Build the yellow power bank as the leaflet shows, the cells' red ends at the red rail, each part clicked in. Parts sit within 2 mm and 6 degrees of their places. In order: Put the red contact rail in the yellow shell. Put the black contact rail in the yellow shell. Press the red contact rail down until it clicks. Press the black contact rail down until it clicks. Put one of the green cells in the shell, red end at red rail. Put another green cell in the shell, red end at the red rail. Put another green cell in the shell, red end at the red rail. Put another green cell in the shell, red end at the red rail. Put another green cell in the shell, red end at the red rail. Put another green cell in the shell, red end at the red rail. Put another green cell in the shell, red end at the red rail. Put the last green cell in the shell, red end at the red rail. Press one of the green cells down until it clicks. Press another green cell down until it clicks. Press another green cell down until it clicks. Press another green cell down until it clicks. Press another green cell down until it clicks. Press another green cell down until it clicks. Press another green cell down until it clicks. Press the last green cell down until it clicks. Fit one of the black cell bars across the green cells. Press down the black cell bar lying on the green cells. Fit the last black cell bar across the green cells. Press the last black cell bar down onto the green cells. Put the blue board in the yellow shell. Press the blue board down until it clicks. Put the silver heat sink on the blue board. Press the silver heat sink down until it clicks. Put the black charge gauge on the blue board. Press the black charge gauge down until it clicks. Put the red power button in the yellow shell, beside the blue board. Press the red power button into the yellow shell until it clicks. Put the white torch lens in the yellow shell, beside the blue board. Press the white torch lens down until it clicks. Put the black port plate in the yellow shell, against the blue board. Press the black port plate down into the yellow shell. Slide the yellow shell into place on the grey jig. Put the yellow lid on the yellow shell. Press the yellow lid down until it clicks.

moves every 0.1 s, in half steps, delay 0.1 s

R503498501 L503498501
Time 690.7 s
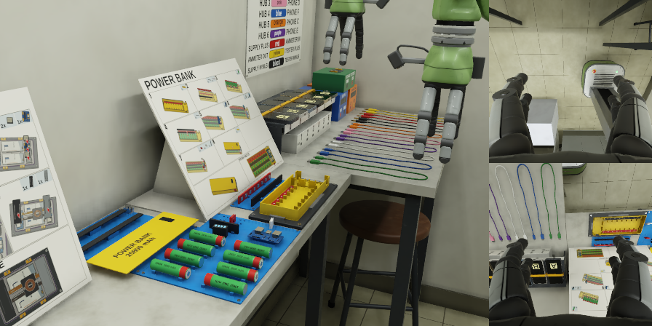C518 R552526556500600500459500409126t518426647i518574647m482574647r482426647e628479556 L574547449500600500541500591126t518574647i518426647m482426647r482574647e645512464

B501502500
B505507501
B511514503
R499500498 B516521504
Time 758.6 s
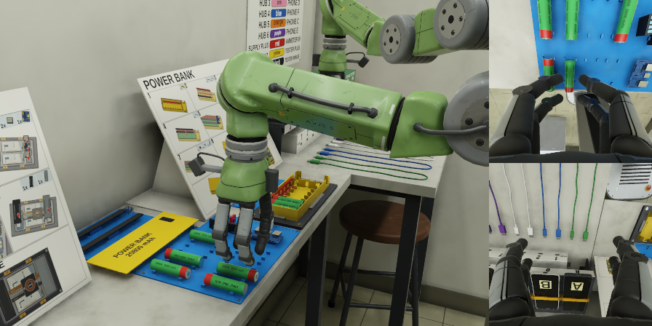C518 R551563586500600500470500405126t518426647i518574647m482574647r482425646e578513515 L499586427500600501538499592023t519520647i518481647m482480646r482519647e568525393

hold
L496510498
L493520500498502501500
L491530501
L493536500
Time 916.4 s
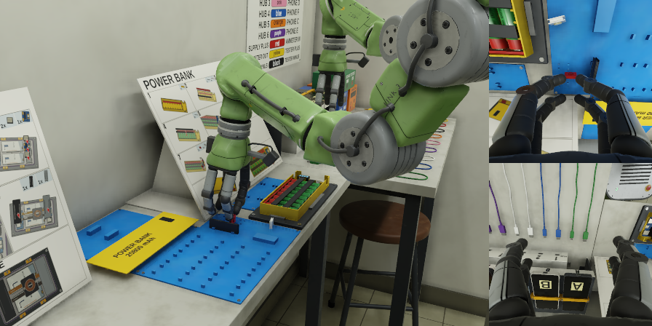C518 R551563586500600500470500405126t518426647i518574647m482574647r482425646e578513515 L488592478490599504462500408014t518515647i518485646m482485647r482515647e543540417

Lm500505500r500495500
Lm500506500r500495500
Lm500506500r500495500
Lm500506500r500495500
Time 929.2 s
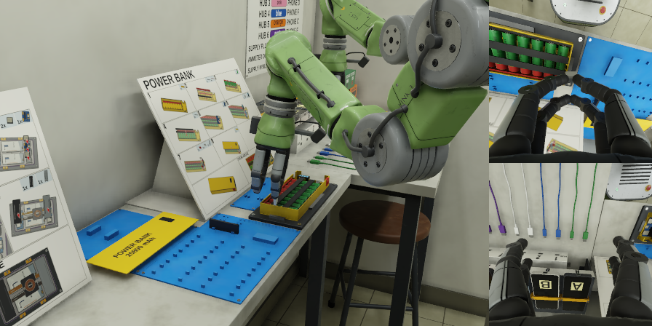C518 R551563586500600500470500405126t518426647i518574647m482574647r482425646e578513515 L508582482489599502479500402005t519510646i518489645m482495645r482506645e549541415

L533496623502512499500
L533500623502514499500
L532502621502514499500
L532504617502514499500
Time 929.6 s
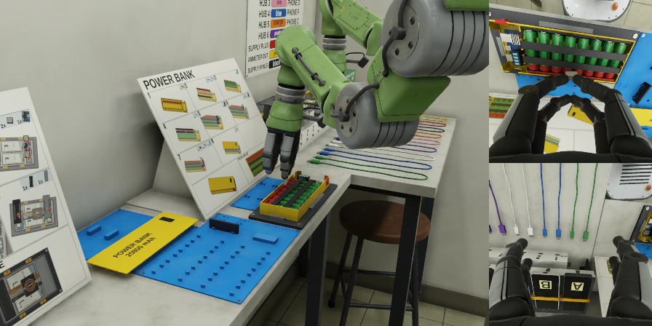C518 R551563587500600500470500405126t518426647i518574647m482574647r482425646e578513515 L515581508490599502470499405005t519510646i518489645m482495645r482506645e545534435

L529506602504512499500
L525504585504510499500
L516502555
L509500530504504499500
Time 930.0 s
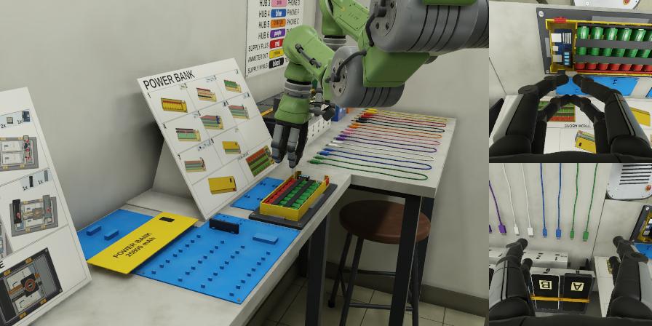C518 R551563586500600500470500405126t518426647i518574647m482574647r482425646e578513515 L521582532490600502461498408005t519510646i518489645m482495645r482506645e545523454

L504502509
hold
hold
hold
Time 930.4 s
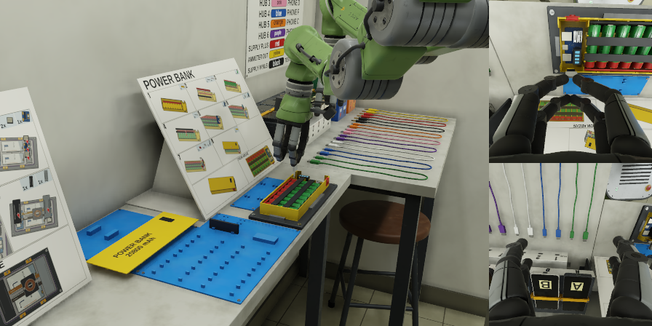C518 R551563586500600500470500405126t518426647i518574647m482574647r482425646e578513515 L522583535491599504460500408005t519510646i518489645m482495645r482506645e545521457

hold
hold
hold
hold
hold
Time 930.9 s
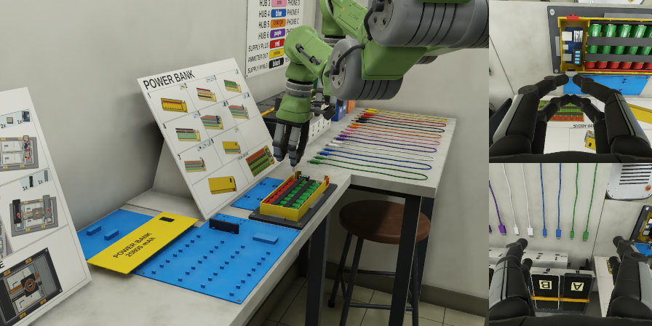C518 R551563586500600500470500405126t518426647i518574647m482574647r482425646e578513515 L522583535491599504460500408005t519510646i518489645m482495645r482506645e545521456

hold
L501504497498500501500
L500510500
L500512500
L502510499
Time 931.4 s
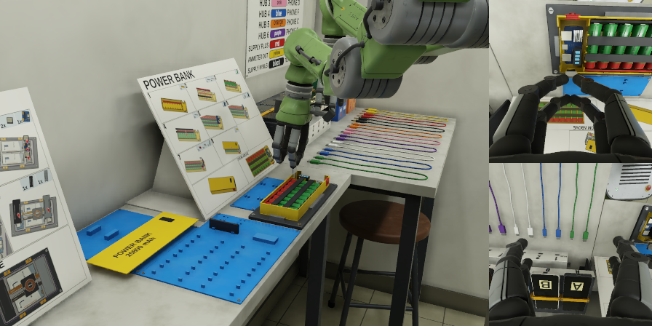C518 R551563586500600500470500405126t518426647i518574647m482574647r482425646e578513515 L521584535490599503460499408005t519510646i518489645m482495645r482506645e545520457

hold
L501500497
hold
hold
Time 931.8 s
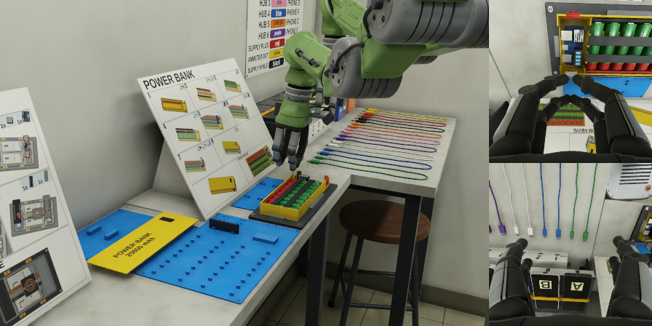C518 R551563586500600500470500405126t518426647i518574647m482574647r482425646e578513515 L521586535490599503460499408004t519510646i518490645m482495645r482506645e545520457

L502502496t500491495i500513494m500514493r500486493
L501506497t500484491i500522488m500523486r500476486
L501508497t500481489i500527484m500528482r500472482
L501508497m500527483r500473483
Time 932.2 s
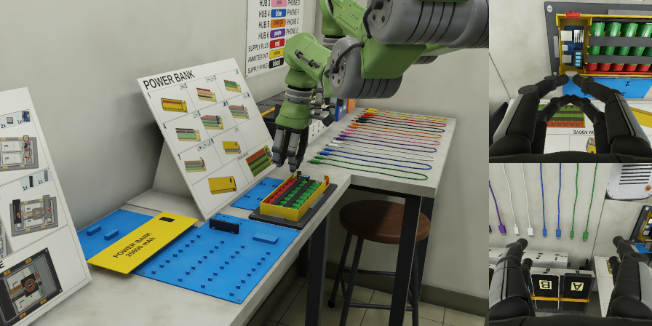C518 R551563586500600500470500405126t518426647i518574647m482574647r482425646e578513515 L521587535490599503460499408004t519510646i518489645m482495645r482505645e545521457

Lt500486493i500521490m500520489r500480489
Lt500496498i500508497m500504497r500496497
Lt500503501i500498501m500493501r500507501
Lt500504501i500497501m500492501r500508501
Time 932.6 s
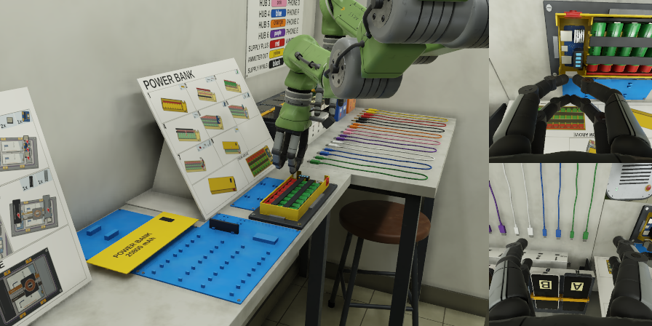C518 R551563586500600500470500405126t518426647i518574647m482574647r482425646e578513515 L521588535490599503460499408005t519510646i518489645m482494645r482506645e544521457

Lr500506502
Lt500504501i500496501m500496501
L502496496i500496501
L502492496t500499501i500500501m500502500r500497500
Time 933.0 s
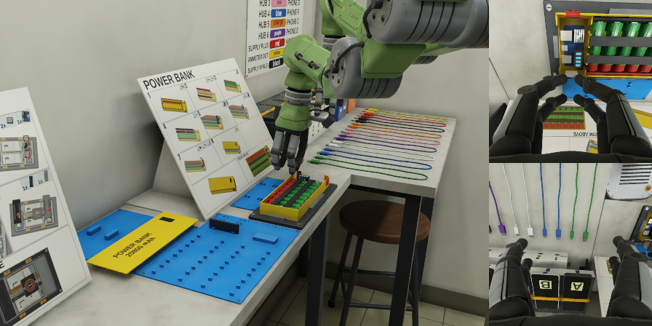C518 R551563586500600500470500405126t518426647i518574647m482574647r482425646e578513515 L521588535490599503460499408010t519514646i518487646m482487646r482513647e544521457

L502492499t500495500i500504500m500504500r500495500
Lt500494500i500505500m500504500r500495500
Lt500494500i500505500m500504500r500495500
Lt500495500i500505500m500505500r500495500
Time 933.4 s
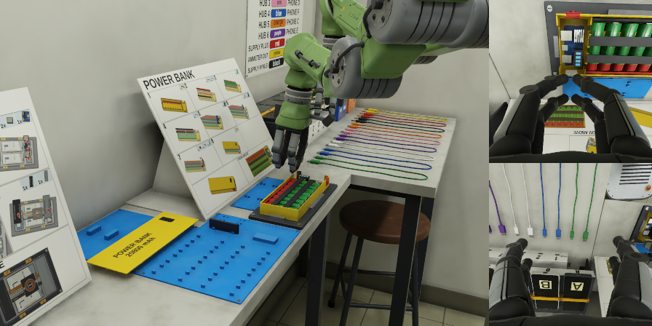C518 R551563586500600500470500405126t518426647i518574647m482574647r482425646e578513515 L521587535490599503460499408003t519509647i518490647m482490646r482509647e545521457

Lt500496500i500505500
Lt500495498i500506497m500505498r500493497
L501502494t500486493i500519490m500518491r500481490
L501506494501498502500t500492496i500511495m500510495r500489495
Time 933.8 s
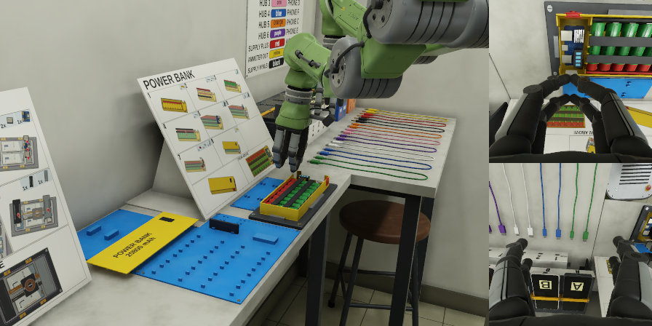C518 R551563586500600500470500405126t518426647i518574647m482574647r482425646e578513515 L521587535490599503460499408000t519506647i518493647m482493647r482506647e545521457

L501512494t500496498i500505498m500505498r500494498
L502516496t500493497i500510496m500510496r500489495
L501528494t500485493i500522489m500522489r500478488
L501536494t500478487i500531481m500531480r500468479
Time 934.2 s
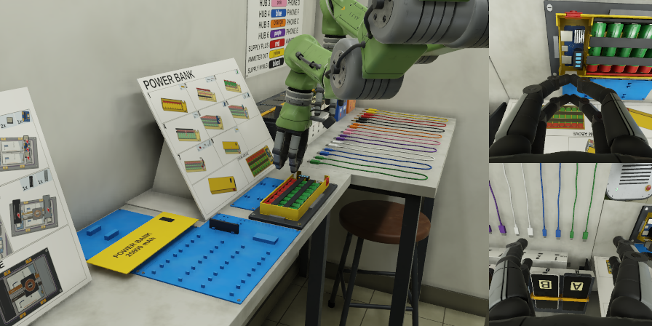C518 R551563586500600500470500405126t518426647i518574647m482574647r482425646e578513515 L521587535490599504461500408000t519505646i518494646m482493646r482505647e545521457

L501536494m500531480
L501536494
hold
hold
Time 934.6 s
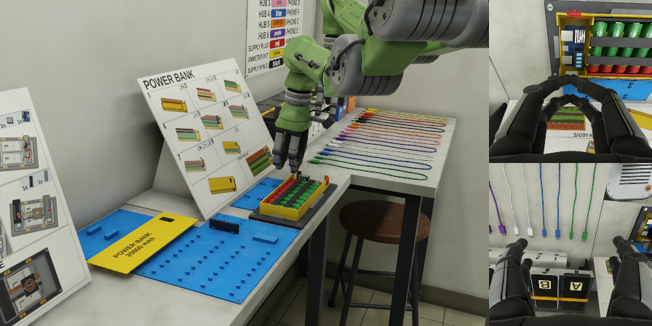C518 R551562586500600501470501405126t518426647i518574647m482574647r482425646e578513515 L521588535491599504461500408000t519504645i518495645m482494646r482504646e544519458

L502530492
L500522490
L498506487
L492488478t500479489m500530481r500470480
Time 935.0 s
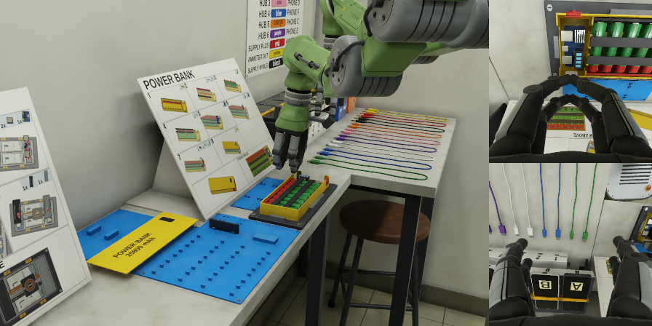C518 R551563586500600500470500405126t518426647i518574647m482574647r482425646e578513515 L521588535491600504461500408000t519504645i518494645m482494646r482504646e544520458

L479472456500500500500t500486492i500522488m500522487r500478486
L468460432501500497500t500500498i500505497m500505496r500496496
L455468407t500509501i500493501m500493500r500509500
L445480392498500497500t500509501i500491501m500492501r500510501
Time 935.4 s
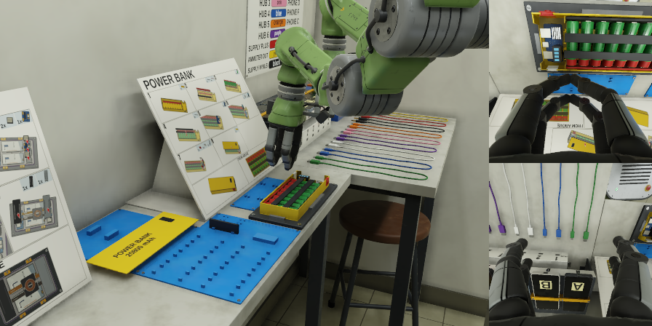C518 R551563587500600500470500405126t518426647i518574647m482574647r482425646e578513515 L517583527492600504461500408000t519505646i518494646m482494646r482505646e543526450

L442494387495500496500r500508501
L441502386495500496500m500496501
L440506388497500495500
L442508387497500495500
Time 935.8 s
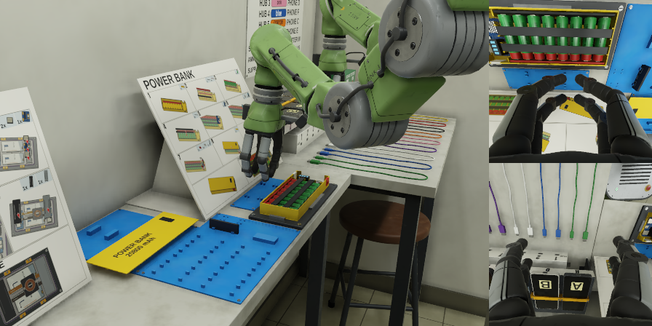C518 R551563586500600500470500405126t518426647i518574647m482574647r482425646e578513515 L504581501495600503460500408012t519514647i518486647m482486647r482514647e541534434

L443512389495500496500
L446516394495500496500
L451516405495500496500
L460512421
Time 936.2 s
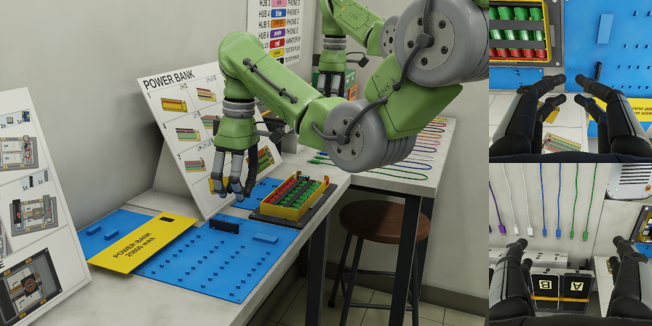C518 R551563586500600500470500405126t518426647i518574647m482574647r482425646e578513515 L492584479498600501460500408013t519514647i518485647m482486647r482514647e540538421

L474508448499500498500
L485506471499500498500
L494502487
hold
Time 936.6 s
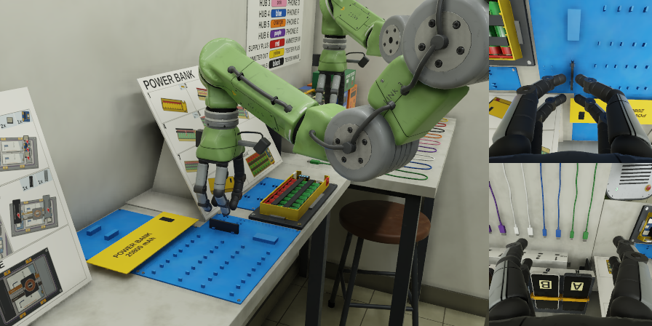C518 R551563586500600500470500405126t518426647i518574647m482574647r482425646e578513515 L487586469500600501460500408013t519514647i518485647m482486647r482514647e540539416

hold
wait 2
L505506494
L510516493
L512528492
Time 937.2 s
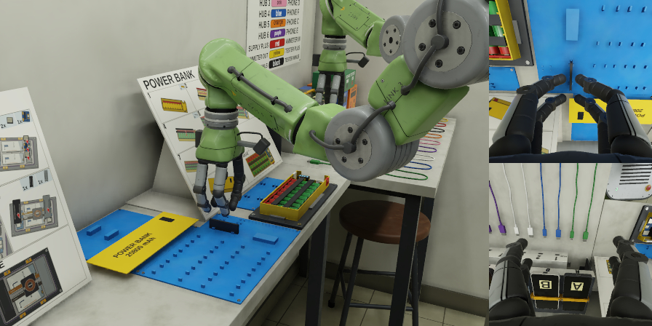C518 R551563586500600500470500405126t518426647i518574647m482574647r482425646e578513515 L487586469500600500460500408013t519514647i518485647m482486647r482514647e541539415

L510532493
L508526494
L505516497
hold
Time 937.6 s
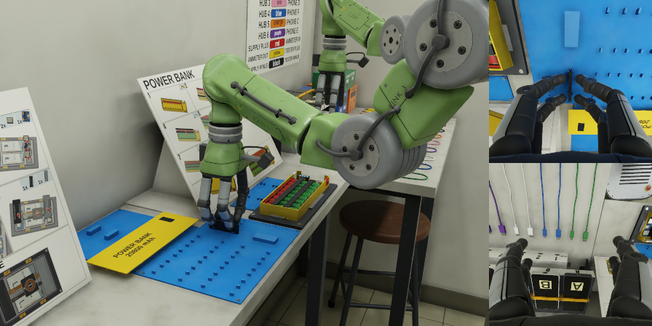C518 R551563586500600500470500405126t518426647i518574647m482574647r482425646e578513515 L489592468500600500460500408013t519514647i518485647m482486647r482514647e543541414

hold
hold
Lt500495500i500505500m500505500r500495500
hold
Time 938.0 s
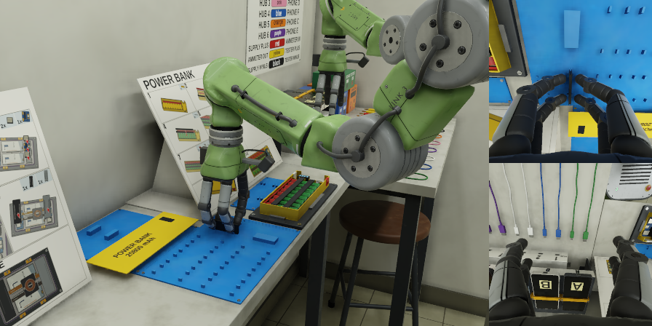C518 R551563586500600500470500405126t518426647i518574647m482574647r482425646e578513515 L489593468500600500460500408012t519514647i518486647m482486647r482514647e543541413

Lt500495500i500505500m500505500r500495500
Lt500495500i500506500m500506500r500495500
Lt500495500i500506500m500506500r500495500
Lt500497499i500505498m500504498r500496498
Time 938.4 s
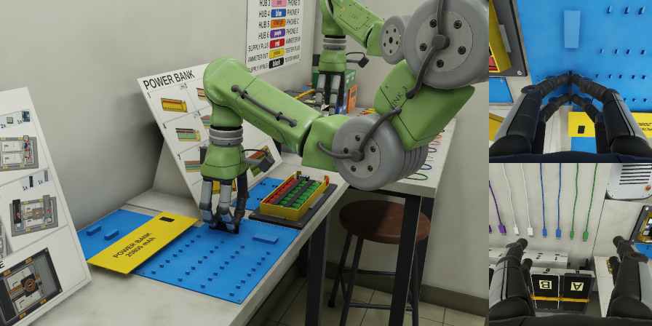C518 R551563586500600500470500405126t518426647i518574647m482574647r482425646e578513515 L489593468500600500460500408002t519508647i518491648m482491648r482509647e543541413

Lt500492495i500513493m500513493r500488493
Lt500486492i500521488m500521488r500480489
Lt500484491i500523487m500523487r500478488
Li500522488m500522488
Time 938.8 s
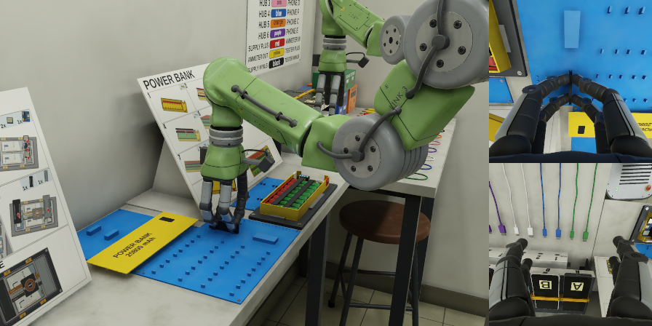C518 R551563586500600500470500405126t518426647i518574647m482574647r482425646e578513515 L489593468500600500460500408000t519507646i518492646m482493646r482508646e543541413

hold
hold
L501494497
L502486499
L505472504
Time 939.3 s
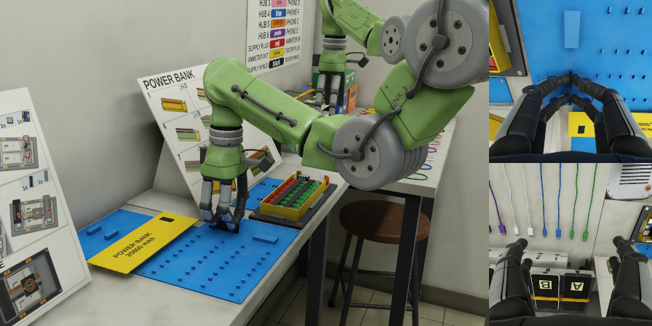C518 R551563586500600500470500405126t518426647i518574647m482574647r482425646e578513515 L489593468500600500460500408000t519507646i518492646m482493646r482508646e543541413

L512460514
L529456536
L548464559
L565476584
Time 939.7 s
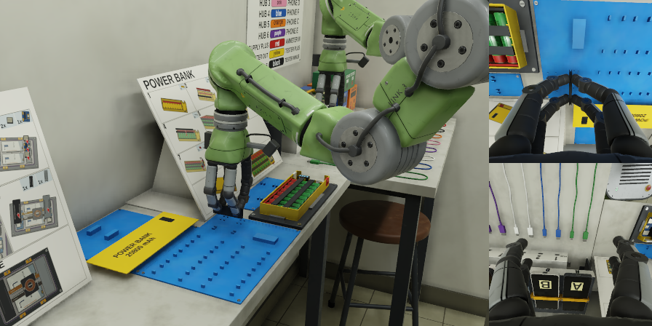C518 R551563586500600500470500405126t518426647i518574647m482574647r482425646e578513515 L492586472500600500460500408000t519507646i518492646m482493646r482508646e542539415

L575488599499502498500
L580496605
L581500607
L581502604
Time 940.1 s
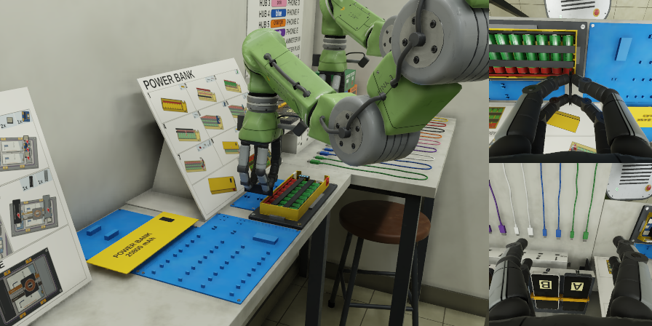C518 R551563586500600500470500405126t518426647i518574647m482574647r482425646e578513515 L507583492500600499460499409000t519507646i518492646m482493646r482508646e543537426

L580502603
L579504601
L574504597
L567506587503502501500
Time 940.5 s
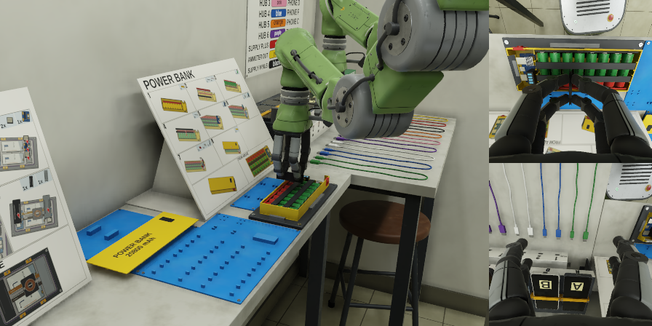C518 R551563586500600500470500405126t518426647i518574647m482574647r482425646e578513515 L522584512500600498460498409000t519507646i518492646m482493646r482508646e545531442

L557504572
L538502549
L521500527
hold
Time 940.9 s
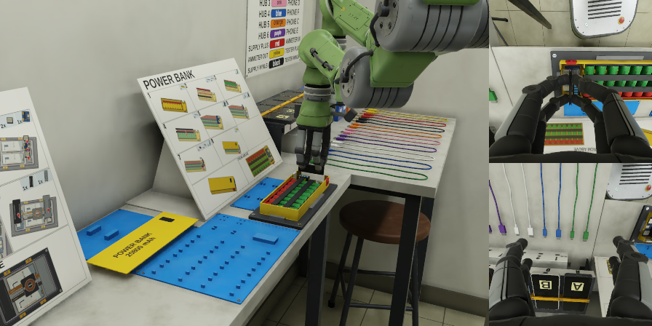C518 R551563587500600500470500405126t518426647i518574647m482574647r482425646e578513515 L535585529499600498459498409000t519507646i518492646m482493646r482508646e549523455

L502498499
hold
hold
L502498499502500499500
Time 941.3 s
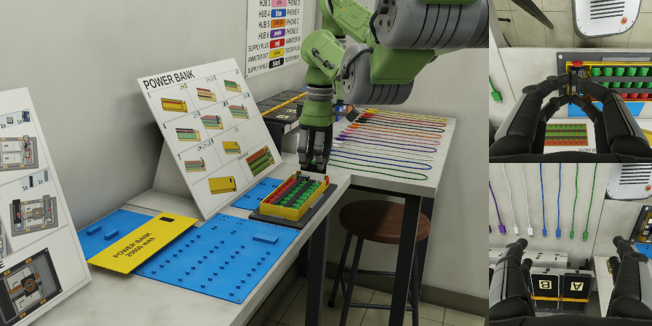C518 R551563586500600500470500405126t518426647i518574647m482574647r482425646e578513515 L536585531500600499459499409000t519507646i518492646m482493646r482508646e549523456

hold
hold
hold
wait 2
L501502502501498502500
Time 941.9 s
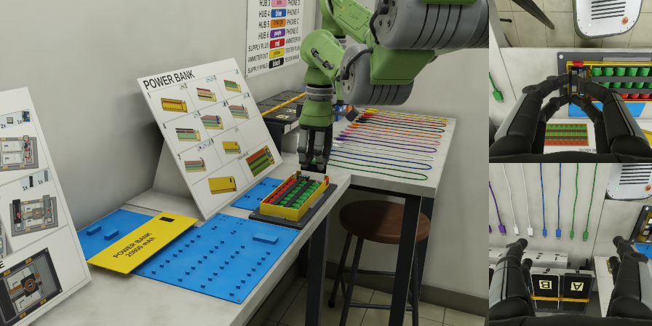C518 R551563586500600500470500405126t518426647i518574647m482574647r482425646e578513515 L537585532500600500459500409000t519507646i518492646m482493646r482508646e549523455

L502504506
L503506505
L503506501
L501510497
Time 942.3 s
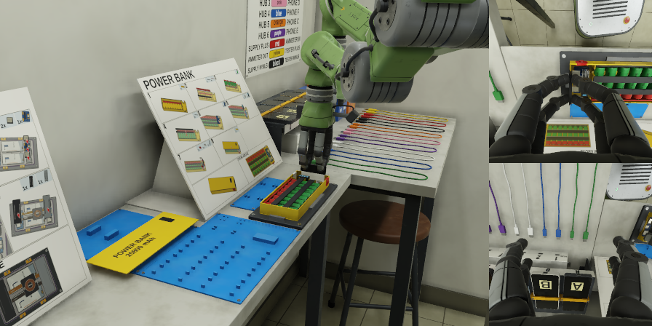C518 R551563586500600500470500405126t518426647i518574647m482574647r482425646e578513515 L537586533500600500460500409000t519507646i518492646m482493646r482508646e549522456

L501508497
hold
hold
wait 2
L501504497t500482490i500527484m500527484r500475486
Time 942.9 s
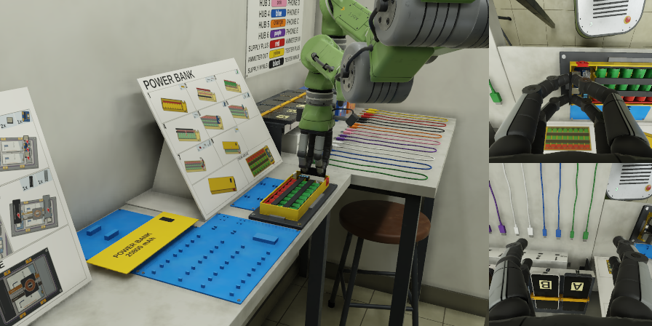C518 R551563586500600500470500405126t518426647i518574647m482574647r482425646e578513515 L537588533499600500459500409000t519507646i518492646m482493646r482508646e549522456

L501508497t500472482i500539471m500539471r500462473
L501510497t499469478i500543465m500543465r500458467
L501508497t500476485i500535476m500535476r500466478
L501504497t500492496i500513494m500513494r500488494
